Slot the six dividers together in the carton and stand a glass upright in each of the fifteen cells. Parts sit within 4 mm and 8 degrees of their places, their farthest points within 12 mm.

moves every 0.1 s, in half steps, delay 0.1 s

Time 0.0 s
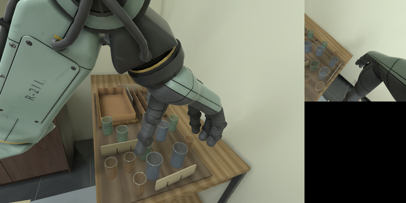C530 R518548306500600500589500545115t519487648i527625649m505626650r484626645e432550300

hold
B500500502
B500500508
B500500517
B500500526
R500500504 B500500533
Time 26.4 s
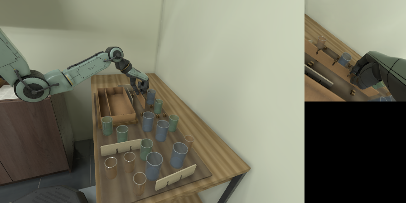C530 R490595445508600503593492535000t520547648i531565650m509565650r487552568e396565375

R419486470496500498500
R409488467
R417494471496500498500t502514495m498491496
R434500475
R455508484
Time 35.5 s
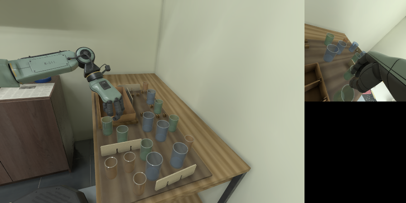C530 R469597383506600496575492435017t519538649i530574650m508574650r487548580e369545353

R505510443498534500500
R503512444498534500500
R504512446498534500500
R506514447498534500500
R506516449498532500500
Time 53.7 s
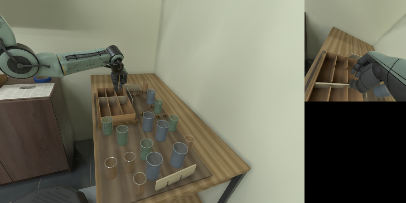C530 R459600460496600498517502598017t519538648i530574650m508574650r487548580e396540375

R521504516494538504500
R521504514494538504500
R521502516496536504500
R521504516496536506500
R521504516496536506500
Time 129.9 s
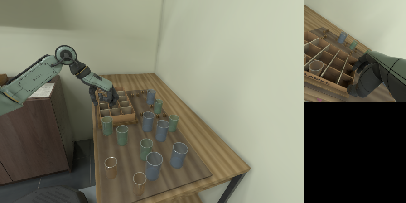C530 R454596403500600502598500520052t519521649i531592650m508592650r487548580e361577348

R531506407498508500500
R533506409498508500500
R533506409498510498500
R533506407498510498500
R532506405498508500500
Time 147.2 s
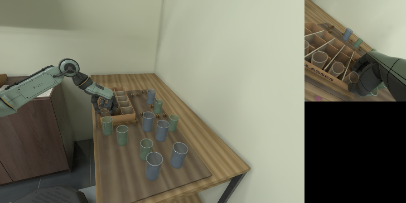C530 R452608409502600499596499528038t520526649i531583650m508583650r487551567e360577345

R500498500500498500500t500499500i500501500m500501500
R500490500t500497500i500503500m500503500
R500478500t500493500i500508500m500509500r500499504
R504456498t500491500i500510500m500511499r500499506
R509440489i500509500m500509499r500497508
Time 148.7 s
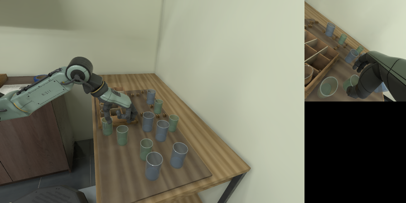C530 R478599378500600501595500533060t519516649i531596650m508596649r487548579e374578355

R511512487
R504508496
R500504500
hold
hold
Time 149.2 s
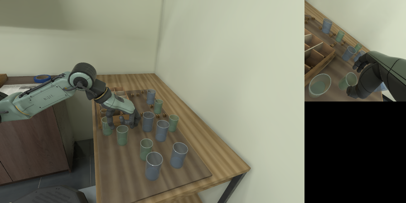C530 R480601375500600500595500532060t519516649i531596650m508596649r487548579e374578355

R500512500t500501500i500499500
R500526500t500504500i500496500m500496500
R500526500t500505500i500495500
R500520500t500505500i500495500m500496500
R500510500t500504500i500495500m500496500
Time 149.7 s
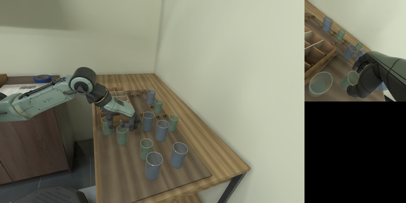C530 R480606375500600500595500532053t520520649i531592650m508592649r487548579e373578355

R498504500t500504500i500495500m500496500
Rt500504500i500495500m500496500
Rt500499500i499500500m500496500
Rm500496500
R500498500t500504500i499497500m501500500
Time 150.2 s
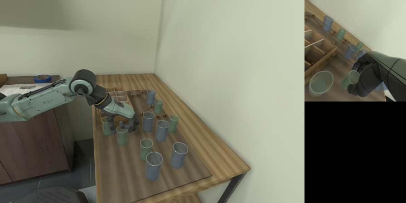C530 R480607375500600500595500532047t519522649i531588650m508587650r487548579e372578355

R500490500t500509499i500495500m500499500r500500498
R500478500t501513498i500494499m500498499r500500496
R500456500t501511498m499496499
R500436500t501511498i499492498m500494498r500500496
R500426502500498502500r500500497
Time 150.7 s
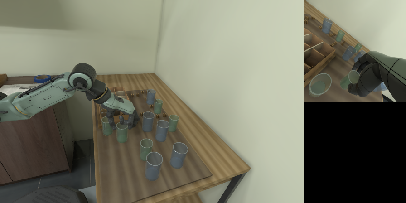C530 R480598375501600500595499532043t519525649i531587650m508587650r487549575e376578355

R497426508500496502500m500495499r500500497
R489438533500492500500i499493499r500501497
R477452562500486500500
R469470585500480502500r500501497
R464484595500476502500
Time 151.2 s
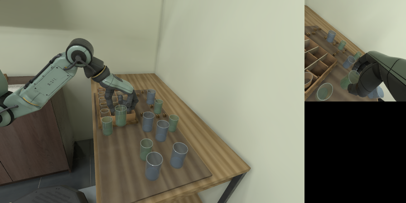C530 R476583388500600500591500542043t519524649i531587650m508587650r487550570e383578357

R462492601500476500500r500501498
R462494601502476500500
R460496602502476500500r500502498
R460496604502476500500
R460496604502476502500
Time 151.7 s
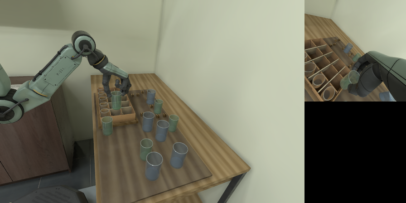C530 R465581415501600499579500561043t519524649i531587650m508587650r487552567e384577361

R462496603502474502500
R462494603502474500500
R462494601502476500500
R460496602502476502500
R460496604502476502500
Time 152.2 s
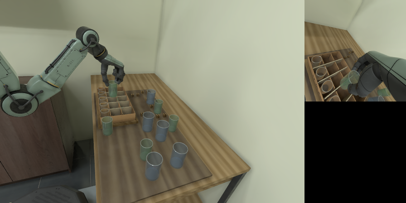C530 R454580443500600499563500578043t519524649i531587650m508587650r487552567e389576371

R462496603502476500500
R462496603502476500500
R464502599502476500500
R467510591502478500500
R473524568502482502500
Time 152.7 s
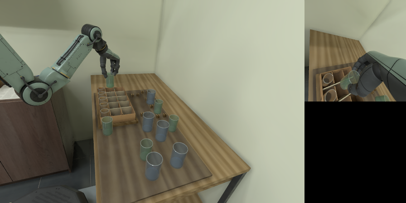C530 R444581470500600499544501590043t519524649i531587650m508587650r487552567e393572384

R484536545502488502500
R494536523
R498528506
R500518500
R502510500
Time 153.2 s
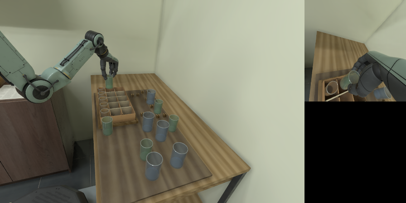C530 R441588477500600500539501592043t519524649i531587650m508587650r487552567e392572384

hold
R500502500t502511499
hold
hold
hold
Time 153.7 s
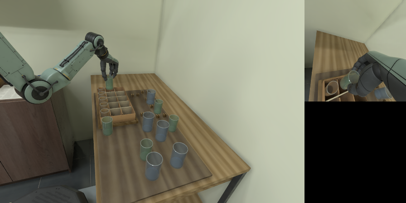C530 R441589477500600500539500592043t520524649i531587650m508586650r487552567e392572384

R502508500
R502520500
R500530500
R500536500
R500546500
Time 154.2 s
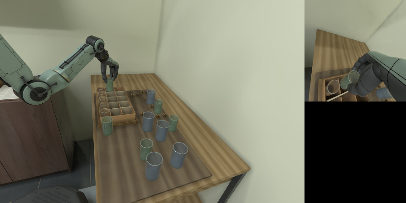C530 R442595477499600500539500592043t520524649i531587650m508586650r487552567e391573382

R500552500502500498500
R500544498
R500530498
R500516500500500500500
R500510500
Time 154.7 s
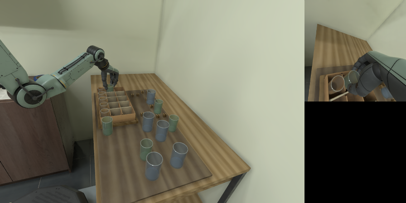C530 R442606477500600500539500592043t520524649i531587650m508586650r487552567e389574379

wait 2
Rt500506499i500496499m500498499
R500502500500502500500t500499500i500499500m500499500
R500502500500504500500i500501500m500501500
hold
R500502500500502500500t501500500i500501500m500502500
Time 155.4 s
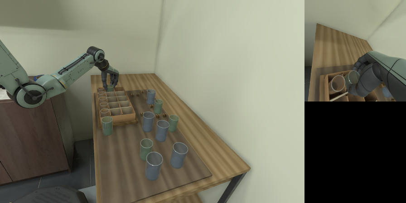C530 R442606477500600500541500591046t520522649i531588650m508587650r487552567e388574379

R500498500500502500500t500499500i500502500
R500490500500502500500t500495500i500506500m500505500r500500501
R500478500t500493500i500508500m500507500r500498505
R502458500t500495500m500506500r500498506
R508442495500502500500i500502500r500499506
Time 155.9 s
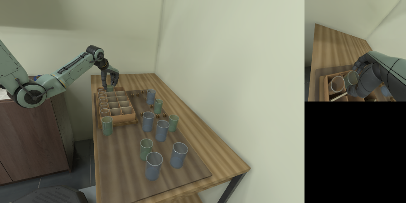C530 R442603477500600500542500591058t520517649i531595650m508594650r487551570e389574380

R533446485500506500500t499500500r500499506
R562460475500512500500r500499506
R584482467500516500500r500499504
R595496462500518500500r500499502
R599506458498518500500
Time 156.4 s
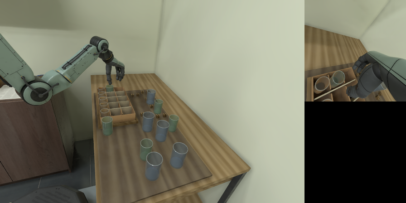C530 R456592471500600501551499586061t519516649i531596650m508596650r487549579e396572382

R599508458498518500500r500500501
R599508460500520500500
R599508460500520498500
R599508458500518498500
R599508458500518498500
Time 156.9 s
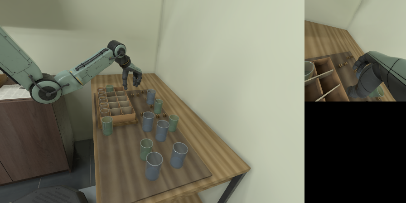C530 R484595459499600500565500576061t519516649i531596650m508596650r487549580e408568382

R599508458500520498500
R597508460500520498500
R595508462500518498500
R589508463500518498500
R574512468500514498500
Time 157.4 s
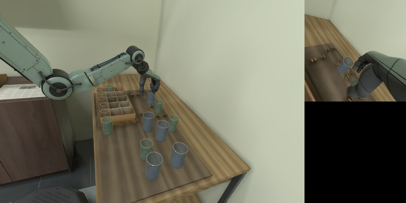C530 R511597448499600500577501563061t519516649i531596650m508596650r487549580e421562383

R558514477500512498500
R539514485500508498500
R521514492500504498500
R508512497
R502506500
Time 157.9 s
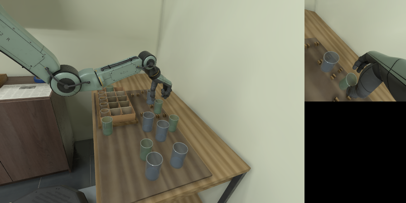C530 R523601443499600500582500557061t519516649i531596650m508596650r487549580e426559383

R500502500
hold
hold
hold
R498514500t500504500i500496500m500497500
R500526500t500505500i500495500m500495500
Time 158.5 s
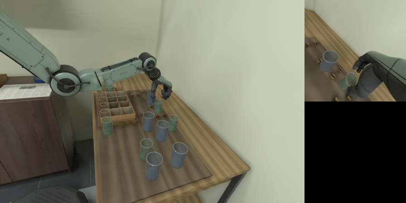C530 R523601443500600500582500557060t519516649i531596650m508596650r487549580e426559382

R500528500t500505500i500495500m500495500
R500520500t500505500i500494500m500495500
Rt500505500i500494500m500495500
Rt500505500i500494500m500495500
Rt500501500i500499500m500499500
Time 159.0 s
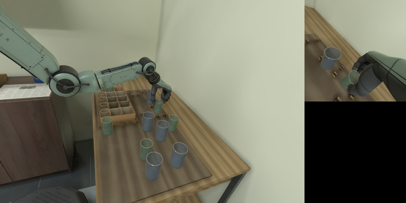C530 R523607443500600500582500557045t519523649i531587650m508588650r487549580e425559382

R500500500t500505498i499498499m500499499r500500499
Rt501509498i499496499m500497499r500500496
R500498500t501512498i499495499m500495499
R500490500r500500496
R498478500i499494499r500500497
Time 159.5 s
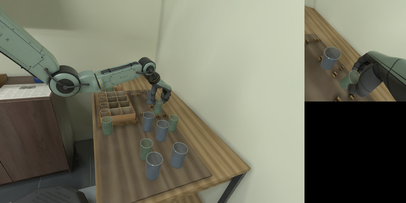C530 R523606443500600500582500557043t520525649i531586650m508588650r487549576e425559382

R486460503500498500500r500500497
R471446508500496500500r500500497
R445450515500490500500r500501497
R421460518498486500500
R405472522498482500500i500494499r500501497
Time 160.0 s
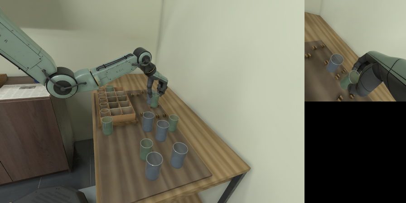C530 R512595446501600500578499562043t520524649i531586650m508587650r487550571e419563382

R398476524500480502500
R396480525500480502500
R396480525500482502500m500495498r500501498
R396482525500482502500
R396482525498480502500
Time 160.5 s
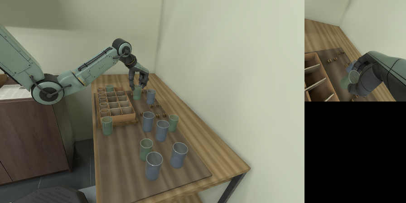C530 R484589452501600501566499575043t520524649i531586650m508587650r487551567e405570380

R396480525498480502500
R398480526500480502500
R400486524500480502500
R406490524500482502500
R421502518500486504500
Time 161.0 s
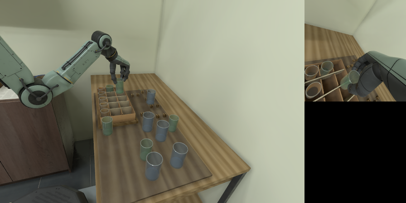C530 R456584459501600500552499585043t520524649i531586650m508587649r487551567e394573378

R441514515500488502500
R463520509500492502500
R482520505
R494516502
R498508500
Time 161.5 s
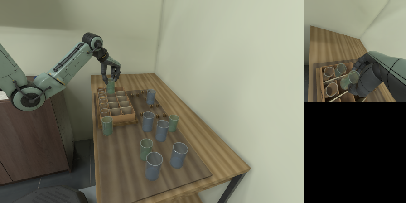C530 R447589461500600500547500588043t520524649i531586650m508587649r487551567e390575375

R500504500
hold
hold
hold
R500510500
R500520500
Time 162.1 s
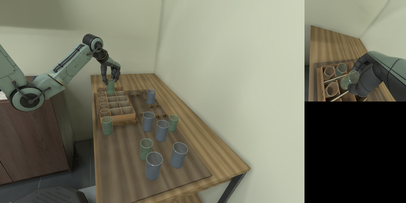C530 R447589461500600500547500588043t520524649i531586650m508587649r487551567e389575375

R500530498
R500536498
R500546500
R500552500
R500546500
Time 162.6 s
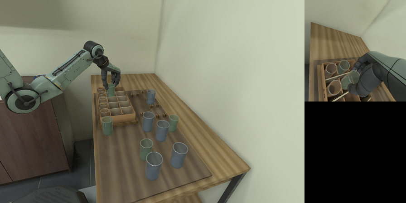C530 R447600461500600500547500588043t520524649i531586650m508587649r487551567e386576371

R500530500
R500516500
R500508500
R500502500
hold
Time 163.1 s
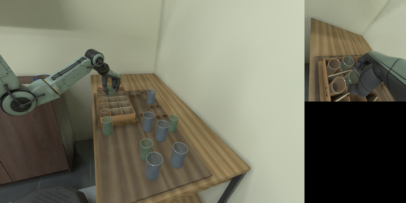C530 R447606461500600500547500588043t519524649i531586650m508587649r487551567e385576370

hold
Rt500505499i499497499m500498499
R500502500500502500500t500501500i500500501m500500501
Rt500499500i500501500m500501500
R500502500500502500500i500501500
R500502500500504500500t500499500m500501500
R500498500t500499500i500501500m500502500
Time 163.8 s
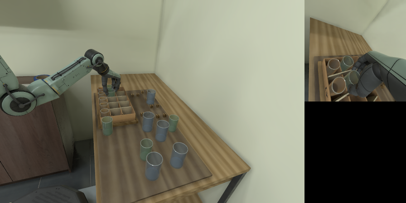C530 R447606461500600500549500587046t519522649i531587650m508589649r487551567e385576370

R500490500t500495500i500505500m500505500r500500501
R500478500t500493500i500508500m500507500r500498506
R500458500t500495500m500505500
R506444498498502500500r500499507
R529444484498506500500r500499507
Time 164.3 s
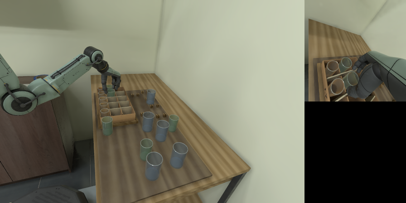C530 R447600461500600501550499587060t519516649i531595650m508596650r487549573e387576372

R554456468500510500500
R573476456500514500500
R584494449500518500500r500500501
R590504447500520500500r500500501
R592506446500520500500
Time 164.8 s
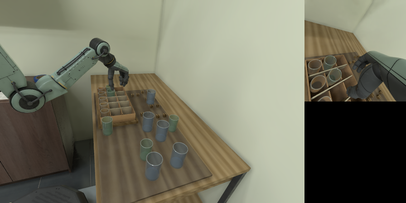C530 R465592450500600501560500580061t519516649i531595650m508596650r487548579e394574373

R592506446498518500500
R590506445498518498500
R592506444500520498500
R592508446500520498500
R590506447500520498500
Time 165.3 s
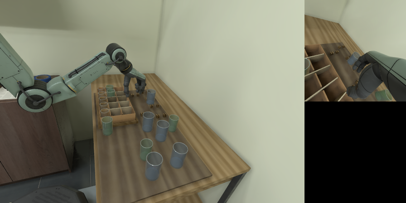C530 R490594435499600501574500568061t519516649i531595650m508596650r487548580e405571372

R590506447500520498500
R590506445498518498500
R592506446498518498500
R592506446500520498500
R590506447500520498500
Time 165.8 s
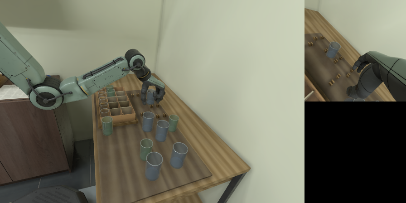C530 R516596420499600500584501554061t519516649i531595650m508596650r487548580e418566371

R586508449500518498500
R580508453500516498500
R569510460500514498500
R554512470500512498500
R534514479500508498500
